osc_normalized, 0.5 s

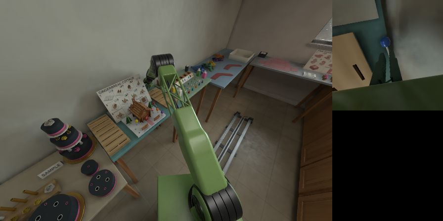R 1131 349 881, 31 33 -89, 61 65 45, 11. Base. Camera 21 189 1633, 70 -5 -71, -7 -100 0

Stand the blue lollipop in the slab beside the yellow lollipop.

[0.050, 0.060, -0.151, 0.000, 0.000, 0.014, 0.79, 0.000, 0.000, 0.000]
